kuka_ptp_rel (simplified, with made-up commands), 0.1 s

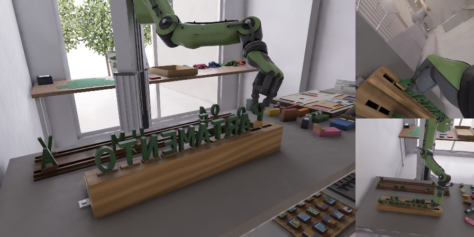R joints 25 40 60 -70 32, 498 -607 158, -26 -21 -94, 63 -78 0, 2, tips 15 34 124, 16 58 125, 7 44 72, -10 40 64. Torso joints 823. Base. Camera 385 -1235 321, -18 93 -32, 98 18 -3

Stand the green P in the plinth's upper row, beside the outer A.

PTP_REL {A1 -0.20, A2 -0.07, A3 -0.05, A4 0.21, A5 0.14}
GRIP(0.5)
